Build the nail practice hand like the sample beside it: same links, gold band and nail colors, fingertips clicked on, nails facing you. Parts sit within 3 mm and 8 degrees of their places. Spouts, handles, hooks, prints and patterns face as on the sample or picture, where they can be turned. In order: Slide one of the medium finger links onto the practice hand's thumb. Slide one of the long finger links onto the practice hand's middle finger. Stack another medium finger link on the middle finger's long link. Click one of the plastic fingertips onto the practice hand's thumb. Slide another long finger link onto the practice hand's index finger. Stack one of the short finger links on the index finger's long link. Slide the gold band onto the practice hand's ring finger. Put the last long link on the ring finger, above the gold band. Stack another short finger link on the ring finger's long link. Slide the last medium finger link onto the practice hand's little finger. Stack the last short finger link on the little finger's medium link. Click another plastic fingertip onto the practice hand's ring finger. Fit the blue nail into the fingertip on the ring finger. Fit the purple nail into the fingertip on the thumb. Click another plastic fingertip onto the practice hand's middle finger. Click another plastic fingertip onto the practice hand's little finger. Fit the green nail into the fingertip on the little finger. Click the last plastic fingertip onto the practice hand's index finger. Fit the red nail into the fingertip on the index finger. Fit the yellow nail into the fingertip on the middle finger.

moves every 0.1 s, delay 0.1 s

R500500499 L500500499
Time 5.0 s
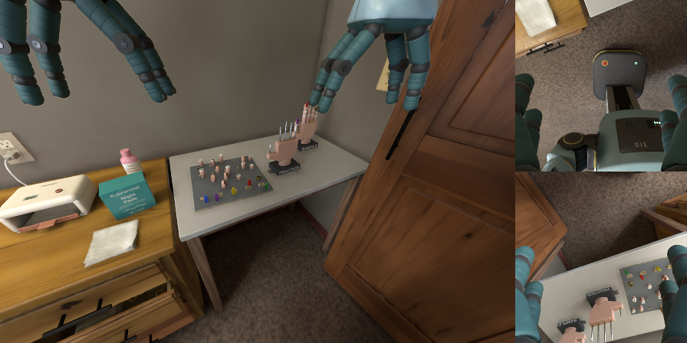C535 R536516321500600500400500491112t519434631i519566631m481566631r481434631e576498268 L451510309500600500600500510112t519566631i519434631m481434631r481566631e423493248 E495536

B502500496
B507499486
B513497473
L501500501 B519496461
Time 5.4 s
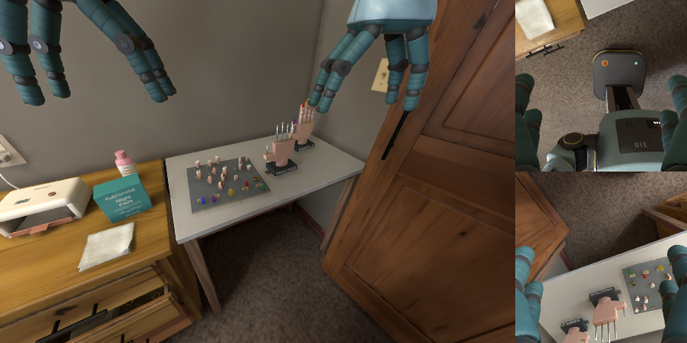C535 R536516321500600500400500491112t519434631i519566631m481566631r481434631e576498269 L451510309500600500600500510112t519566631i519434631m481434631r481566631e423493248 E495536

B524495449
B529493440
B532492433
B534492428
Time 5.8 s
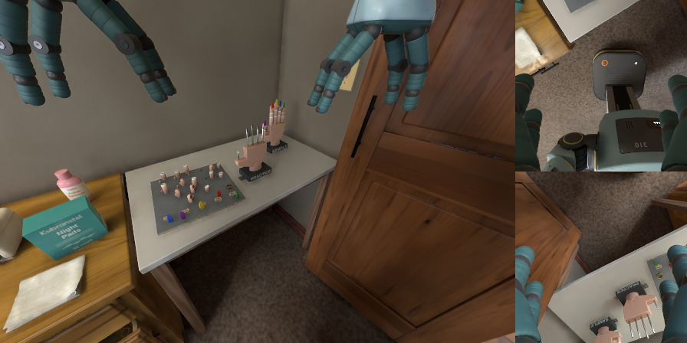C535 R536516321500600500400500491112t519434631i519566631m481566631r481434631e575498268 L451510309500600500600500510112t519566631i519434631m481434631r481566631e422493245 E495536

R501499498 B535492426
B535491427
B533492430
B531493436
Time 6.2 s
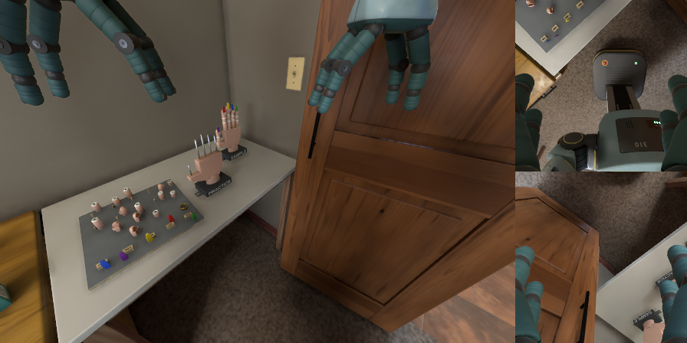C535 R536516321500600500400500491112t519434631i519566631m481566631r481434631e575498268 L451510309500600500600500510112t519566631i519434631m481434631r481566631e422493244 E495536

B527494444
B522495453
B516496465
B510498478
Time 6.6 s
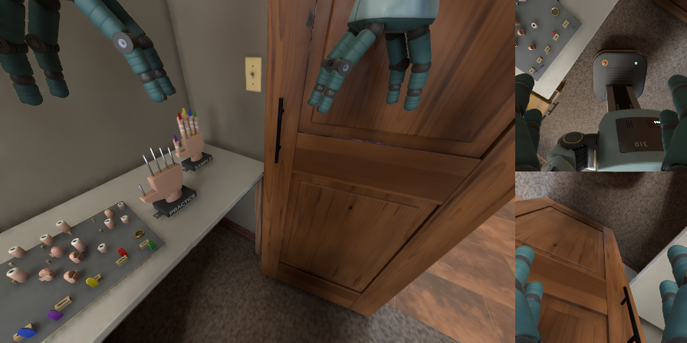C536 R536516320500600499400499491112t519434631i519566631m481566631r481434631e576498267 L451510308500600499600500510112t519566631i519434631m481434631r481566631e422493246 E495536

B504499491
hold
hold
hold
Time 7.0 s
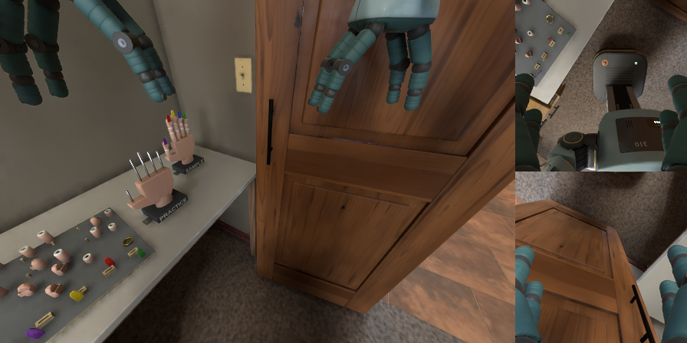C535 R536516320500600500400500491112t519434631i519566631m481566631r481434631e577498268 L451510308500600500600500510112t519566631i519434631m481434631r481566631e423493248 E495536

hold
hold
hold
hold
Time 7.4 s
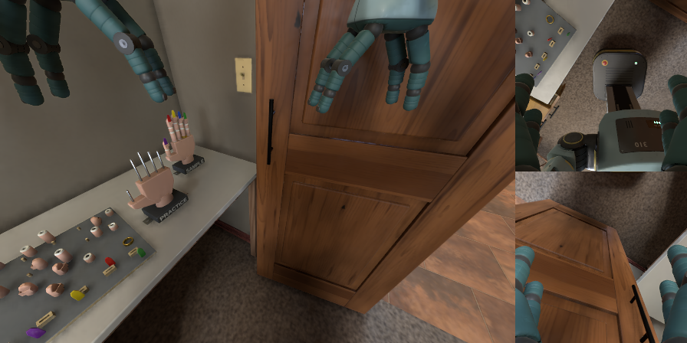C535 R536516321500600500400500491112t519434631i519566631m481566631r481434631e576498268 L451510309500600500600500510112t519566631i519434631m481434631r481566631e423493248 E495536

hold
R500497499 L500497499
R500492499e499493501 L500492499e500493501
R500486499e500486501 L500486499e500486501
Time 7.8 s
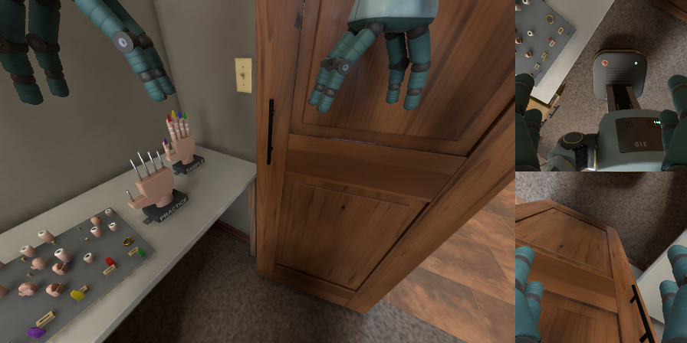C535 R536515321500600500400500491112t519434631i519566631m481566631r481434631e576498268 L451510309500600500600500510112t519566631i519434631m481434631r481566631e423493249 E495536

R500480499e501479501 L500480499e499479500
R500475499e499476501 L500475499e500476501
R500470499e496474501 L500470499e504474502
R499469499e496473501 L500469499e506473501
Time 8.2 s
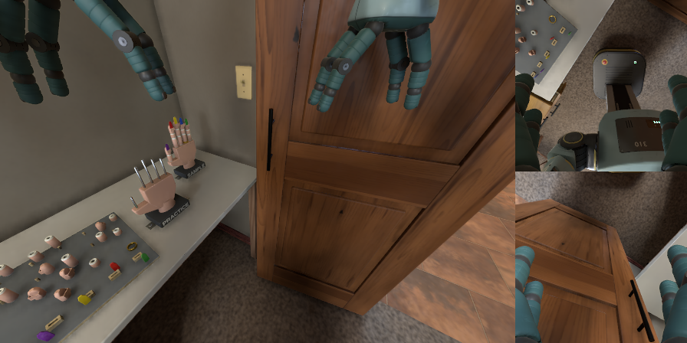C535 R536515321500600500400500491112t519434631i519566631m481566631r481434631e576499268 L451509309500600500600500510112t519566631i519434631m481434631r481566631e423494249 E495536

R499470499e496473500 L500470499e506472500
R500472498e498473500 L500472498e504473499
R500474498e500475501 L500474498e499475501
R500474498e500475501 L500474499e499475501
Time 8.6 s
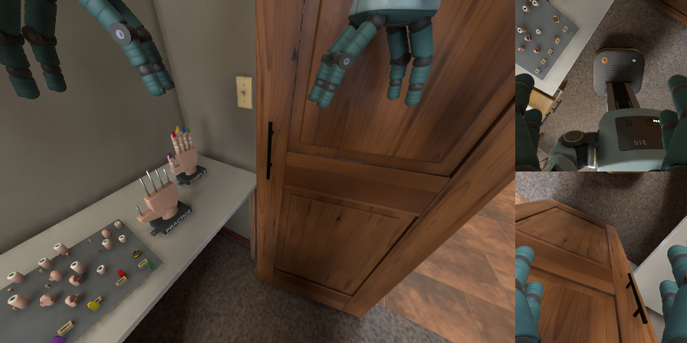C535 R536514321500600500400500491112t519434631i519566631m481566631r481434631e575499268 L451508309500600500600500510112t519566631i519434631m481434631r481566631e425494248 E495536

R500474499e500474501 L499474499e501474501
R500473499e498473500 L499473499e503473500
R500474499e500474501 L500474498e500474501
R500474499e500474501 L500474498e500474501
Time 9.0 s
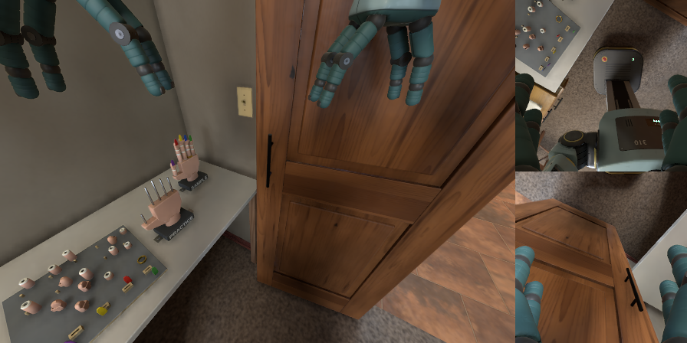C535 R536514321500600500400500491112t519434631i519566631m481566631r481434631e575499268 L451508309500600500600500510112t519566631i519434631m481434631r481566631e425494248 E495536

R500474499e499474501 L500474499e501474501
R500475499e501475501 L500475499e498475502
R500473498e499474500 L500473499e501474501
R500473498e500474501 L500474498e500474501
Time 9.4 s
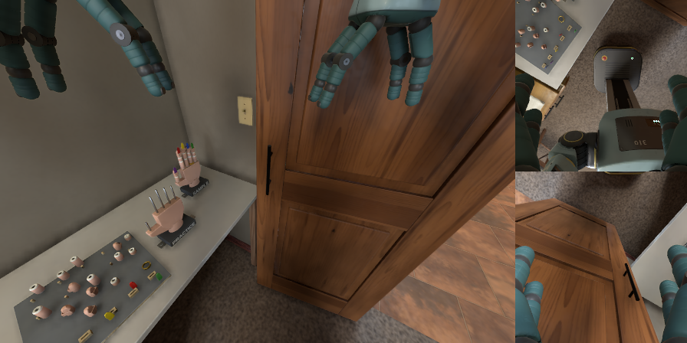C535 R536514321500600500400500491112t519434631i519566631m481566631r481434631e575499268 L451508309500600500600500510112t519566631i519434631m481434631r481566631e425494248 E495536

R500473498e499474501 L500473498e501474501
R500474499e500475501 L500474498e500475501
R500474499e499475501 L500474499e501475501
R500474499e499475501 L500474499e500475501
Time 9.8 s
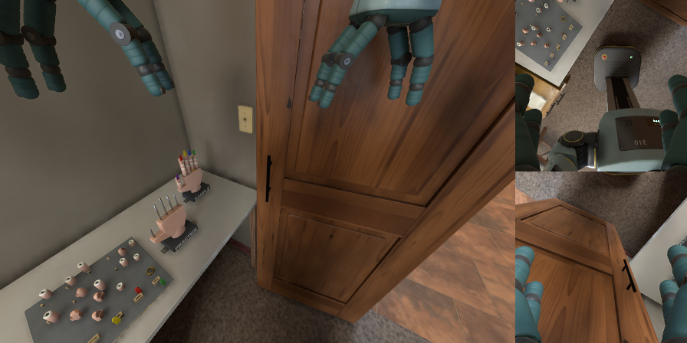C535 R536514321500600500400500491112t519434631i519566631m481566631r481434631e575499268 L451508308500600500600500510112t519566631i519434631m481434631r481566631e425494248 E495536

R500476499e501475502 L500475499e496476503
R500479498e504476501 L499479499e493476502
R500484498e504480501 L499484499e494479501
R499490499e502487501 Le497487500
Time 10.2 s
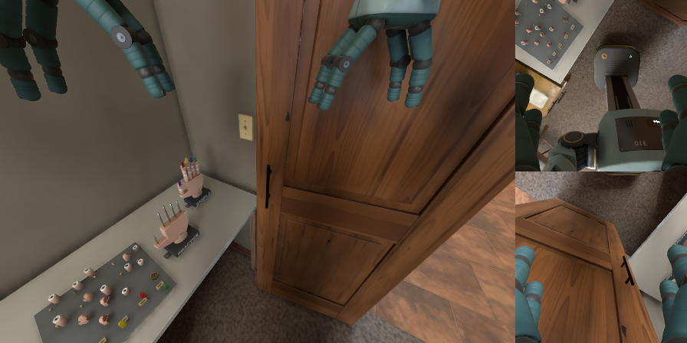C535 R536515321500600500400500491112t519434631i519566631m481566631r481434631e576499268 L451509309500600500600500510112t519566631i519434631m481434631r481566631e424494249 E495536

L500495498
R500498499 L500498498
hold
hold
hold
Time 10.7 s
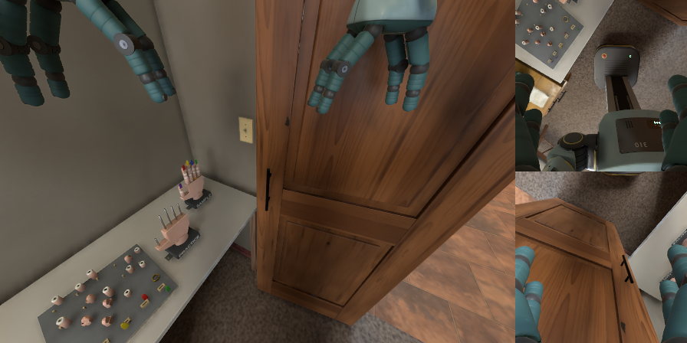C535 R536516321500600500400500491112t519434631i519566631m481566631r481434631e576498268 L451510309500600500600500510112t519566631i519434631m481434631r481566631e423493248 E495536

E510502
E534508
E567515
E598522
E618527
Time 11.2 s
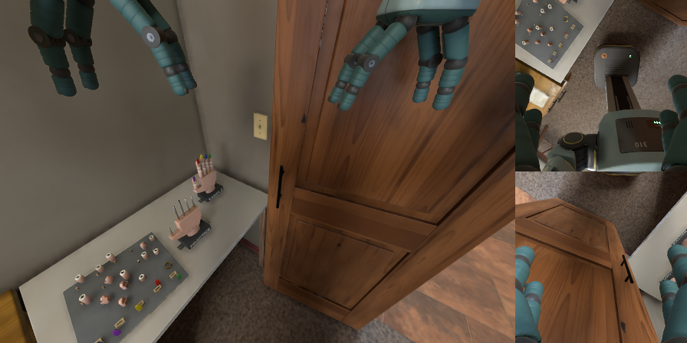C537 R546515315500600500400500503112t519434631i519566631m481566631r481434631e580498258 L461510314500600500600500498112t519566631i519434631m481434631r481566631e425492257 E501537

E621528
E607524
E578517
hold
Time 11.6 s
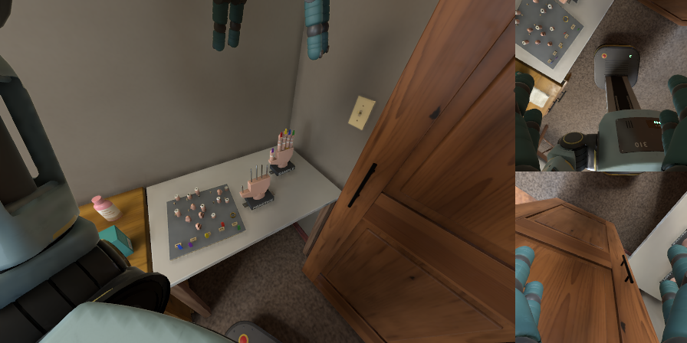C544 R581513282499600500414500551112t519434631i519566631m481566631r481434631e583495215 L505507322500600500586500450112t519566631i519434631m481434631r481566631e447490289 E530544

hold
hold
hold
hold
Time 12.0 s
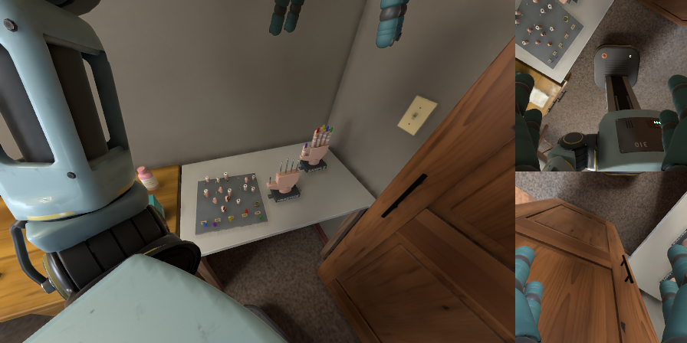C545 R588513269499600500422500563112t519434631i519566631m481566631r481434631e580495203 L519507320500600500578500437112t519566631i519434631m481434631r481566631e456490296 E539545

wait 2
L497506502t500489500i500511500m500511500r500489500e495503507
L495514505t500488500i500512500m500512500r500488500e489506514
L491527511t500489500i500511500m500511500r500488500e479511526
L487539517501500499500t500489499i500511499m500511499r500489499e471518535
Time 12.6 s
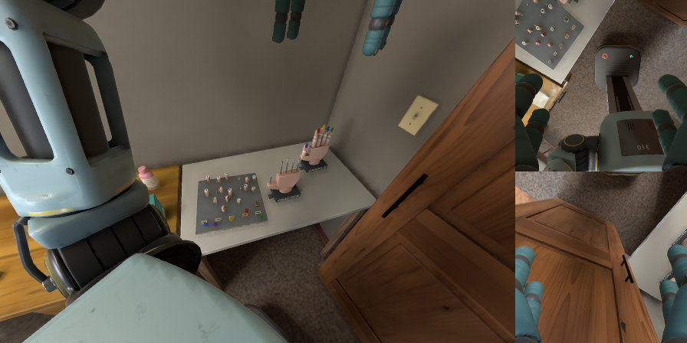C545 R588512269499600500423500563112t519434631i519566631m481566631r481434631e580495203 L518510321499600500578501437096t519556631i519443632m481443632r481557631e455490299 E539546

L483549521502501498500t500489500i500511500m500511500r500489500e465527543
L481555523t500488500i500511500m500511500r500489500e465535545
L480558524502501498500t500488500i500512500m500512500r500488500e467540544
L481559524502501498500t500488500i500512500m500512500r500488500
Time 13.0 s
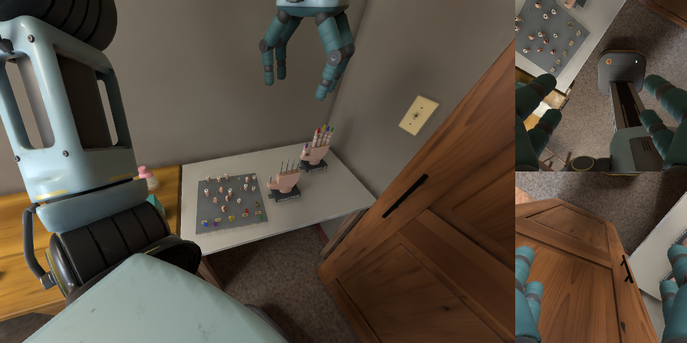C545 R588512269499600500423500563112t519434631i519566631m481566631r481434631e580495203 L513527328501600502577500436072t519543631i519455631m481455631r481545631e444498312 E539546

L481559524503502497500t500488500i500511500m500511500r500488500
L482559524t500488500i500512500m500512500r500488500e471539523
L481559524503501498500t500488500i500512500m500512500r500488500e473540520
L481560524503501498500t500495500i500512500m500512500r500488500e475539516
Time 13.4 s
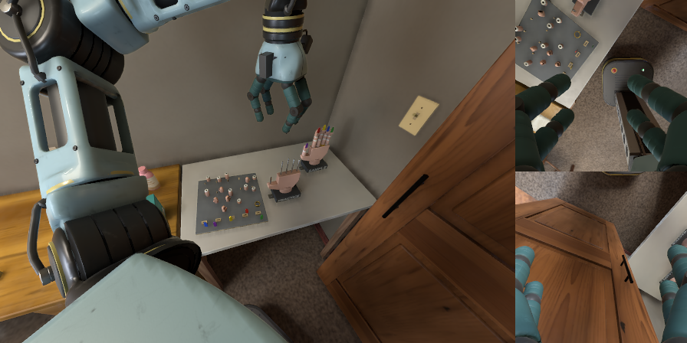C545 R588512269499600500423500563112t519434631i519566631m481566631r481434631e580495203 L507548338504600504576500435045t519529631i519468631m481468631r481532631e433512323 E539546

L481559525503501498500t500495500i500506500m500506500r500494500e475536511
L481559524502502498500t500497500i500506500m500506500r500495500e477538509
L481559524502502498500t500493499i500508498m500508498r500492498e478540507
L482560524503501498500t500499500i500502500m500502500r500498500e478540504
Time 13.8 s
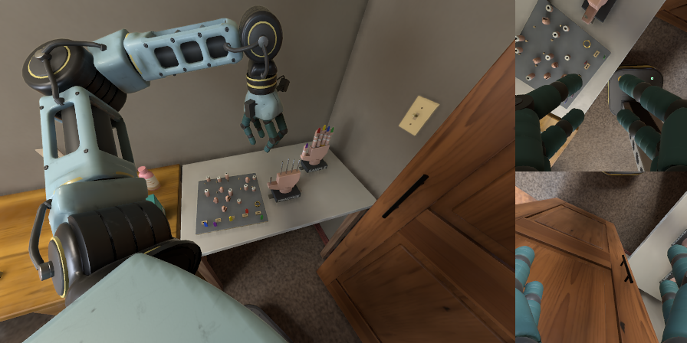C545 R588513269499600500423500563112t519434631i519566631m481566631r481434631e580495202 L500570347506600507575500434029t519522631i519477631m481477631r481523631e424526327 E539546

L482560524503501498500i500501500m500501500e480540502
L481560524503501498500
L481559524503501498500t500501500
L481559524503501498500
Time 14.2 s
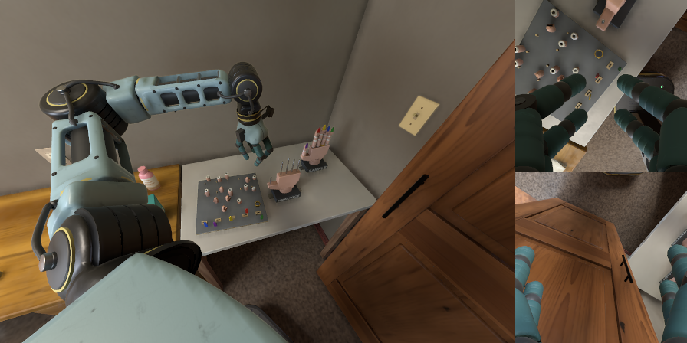C545 R588512269499600500423500563112t519434631i519566631m481566631r481434631e580495202 L494591356509599509574499433026t519521631i519479631m481479631r481521631e416540328 E539546

L481559524503501498500
L481559525503501498500e491523497
L481560525503501498500
L481560525503501498500
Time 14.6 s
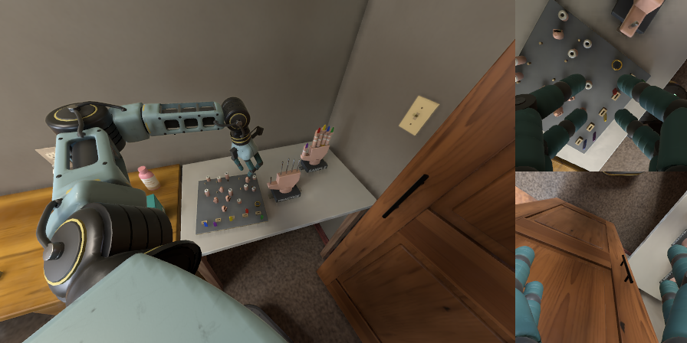C545 R588512269500600500423500563112t519434631i519566631m481566631r481434631e580495202 L488612365512599512573499432026t519522631i519479631m481479631r481521631e412548327 E539546

L482558525503501498500
L483554523503501498500
Re500500500 L486543519e505509504
L490531513
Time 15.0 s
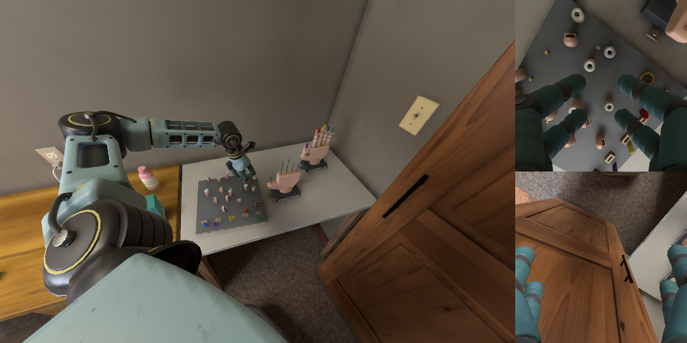C545 R588512269500600500423500563112t519434631i519566631m481566631r481434631e580495202 L482632373514598514572499431026t519522631i519479631m481479631r481521631e412553327 E539546

L494517508
L498507503
hold
hold
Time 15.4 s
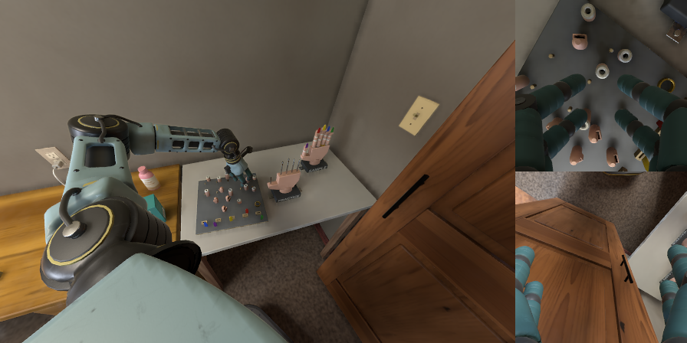C545 R588512269500600500423500563112t519434631i519566631m481566631r481434631e580495202 L480639376515598514572500431026t519522631i519479631m481479631r481521631e413555328 E539546

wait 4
L500498498
hold
hold
hold
L501506498
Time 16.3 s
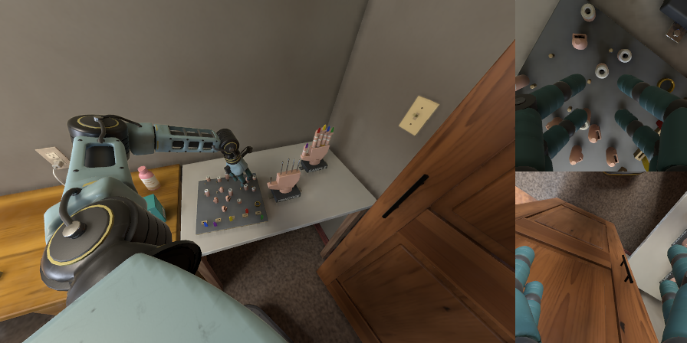C545 R588512269500600500423500563112t519434631i519566631m481566631r481434631e580495202 L480638376515598515572500431026t519522631i519479631m481479631r481521631e413555328 E539546

L501514498
L501521498
L501523499
L501524498
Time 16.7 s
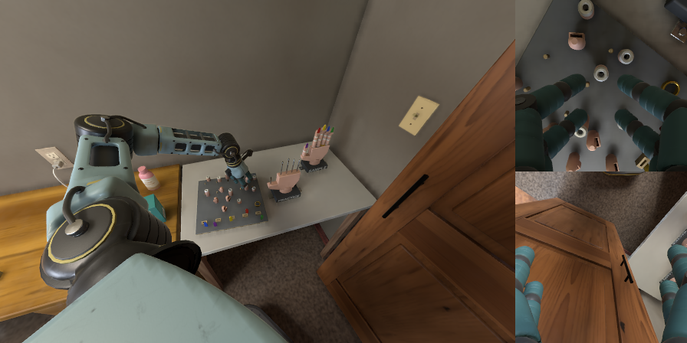C545 R588512269500600500423500563112t519434631i519566631m481566631r481434631e580495202 L480644376514598515572500431026t519522631i519479631m481479631r481521631e415555329 E539546

L500524498501500500500
L500523499
L500520499
L500513499
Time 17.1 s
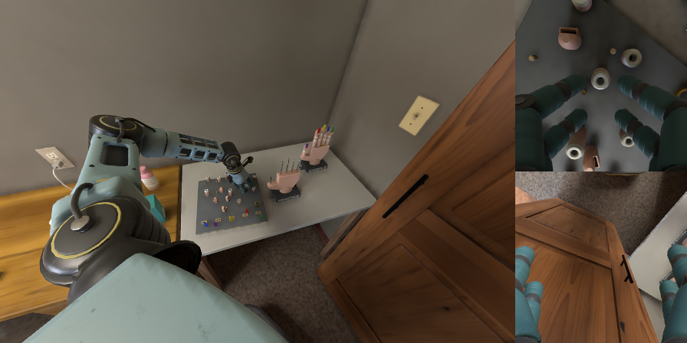C545 R588512269500600500423500563112t519434631i519566631m481566631r481434631e580495202 L480652376514598515572500431026t519522631i519479631m481479631r481521631e418557331 E539546

hold
hold
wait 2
L500500499t500495500i500505500m500505500r500495500
L500501499
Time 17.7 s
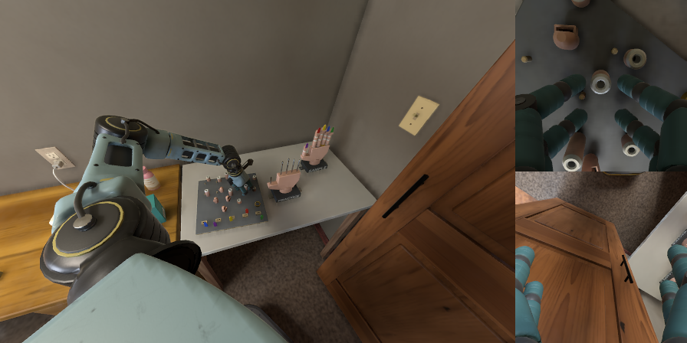C545 R588512269500600500423500563112t519434631i519566631m481566631r481434631e580495202 L480655376515598515572500431026t519522631i519479631m481479631r481521631e419558332 E539546

Lt500495500i500505500m500505500r500494500
Lt500495500i500505500m500505500r500494500
Lt500498499i500504499m500504499r500496499
Lt500494498i500509497m500509497r500491497
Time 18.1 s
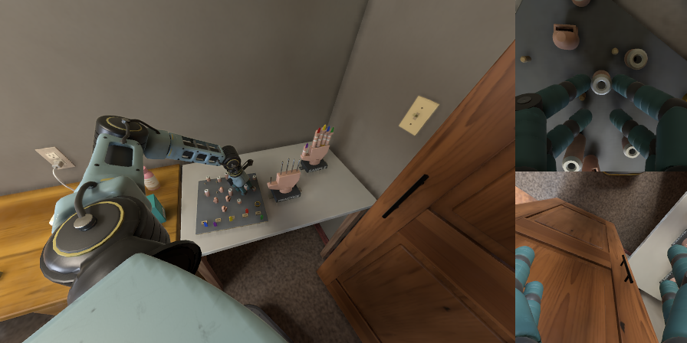C545 R588512269500600500423500563112t519434631i519566631m481566631r481434631e580495202 L480655376515598515572500431016t519516631i519484631m481484631r481516631e419558332 E539546

Lt500491496i500515494m500514494r500487494
Lt500490496i500516493m500514494r500486494
L500494499t500490496i500516493
L500487499
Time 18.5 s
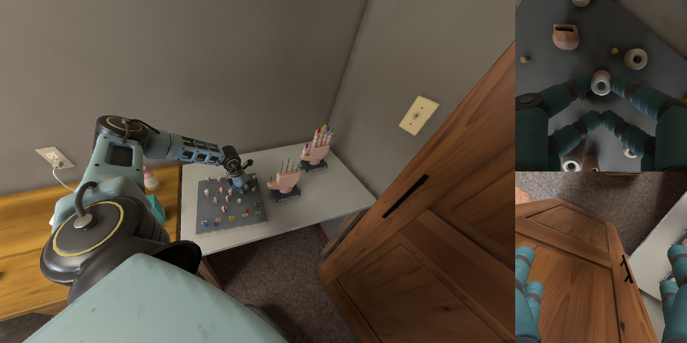C545 R588512269500600500423500563112t519434631i519566631m481566631r481434631e580495202 L480655376515598515572500431012t519514630i519486631m481494628r481506628e419558332 E539546

L501477498500501500500
L503469498500502500500
L510461496500508500500
L517457494500513500500
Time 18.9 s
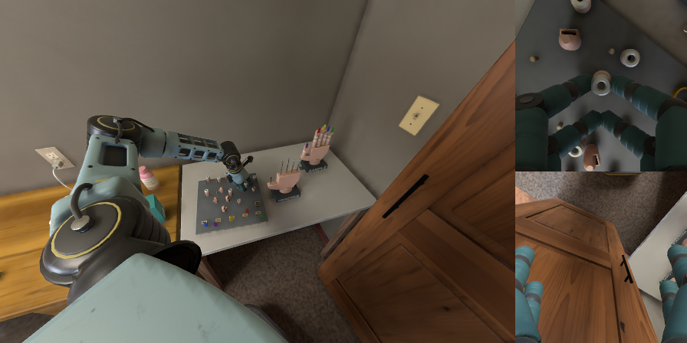C545 R588512269500600500423500563112t519434631i519566631m481566631r481434631e580495202 L480649376515598515571500430012t519514630i519486631m481494628r481506628e417557330 E539546

L526455492500518500500
L531455491500521500500
L534456490500522500500
L535457490500522500500
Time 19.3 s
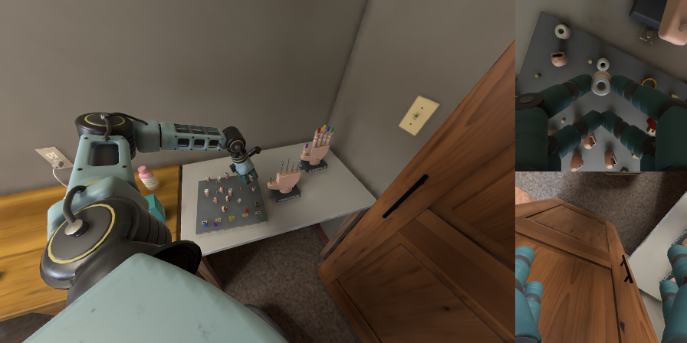C545 R588512269500600500423500563112t519434631i519566631m481566631r481434631e580495202 L488634374518598512557500418012t519514630i519486631m481494628r481506628e416554330 E539546

L534459490500521500500
L533464490500519500500
L528474491500513500500
L522484493499508500500
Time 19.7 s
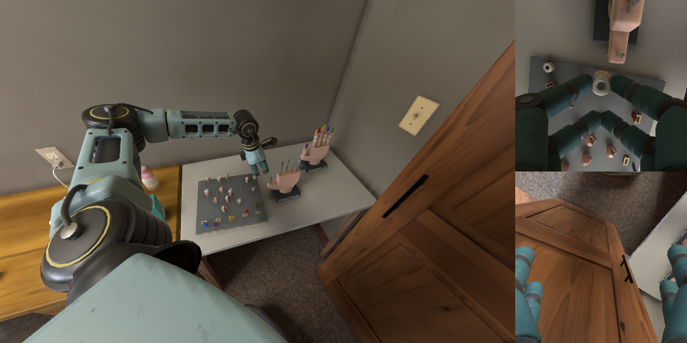C545 R588512269500600500423500563112t519434631i519566631m481566631r481434631e580495202 L500620371520598508534501406012t519514630i519486631m481494628r481506628e421551333 E539546

L514492495
hold
hold
hold
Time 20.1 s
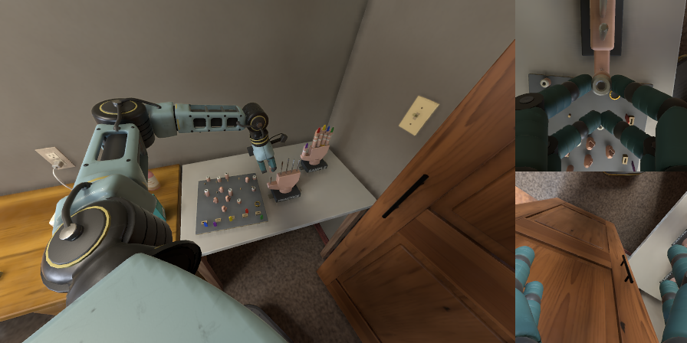C545 R588512269500600500423500563112t519434631i519566631m481566631r481434631e580495202 L506616369520598505527500404012t519514630i519486631m481494628r481506628e425550335 E539546

hold
hold
L500507499501500500500
L500514499502500501500
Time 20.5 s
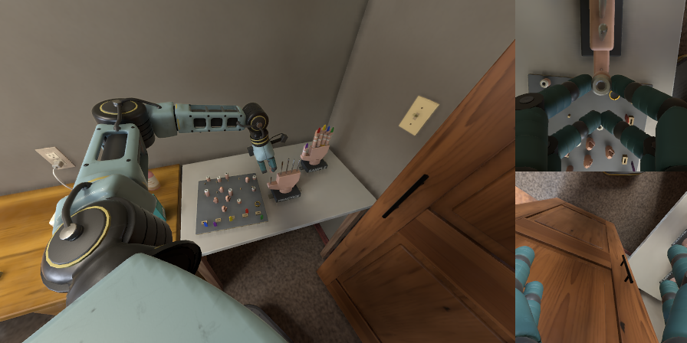C545 R588512269500600500423500563112t519434631i519566631m481566631r481434631e580495202 L506616369520598505527500404012t519514630i519486631m481494628r481506628e425550335 E539546

L499518499503500501500
L500518499
L500517499
L500517499
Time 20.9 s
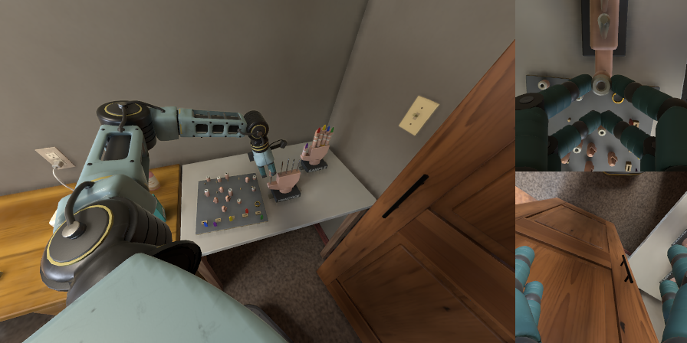C545 R588512269500600500423500563112t519434631i519566631m481566631r481434631e580495202 L506622369519598508527502404012t519514630i519486631m481494628r481506628e426551335 E539546

L499522499
L499526499501499500500
L499526499
L500521499
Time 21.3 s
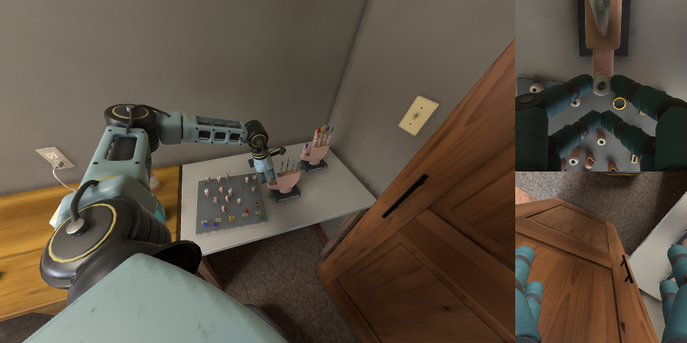C545 R588512269500600500423500563112t519434631i519566631m481566631r481434631e580495203 L506630369519598508528503404012t519514630i519486630m481494628r481506628e427553336 E539546

L500512500
hold
hold
hold
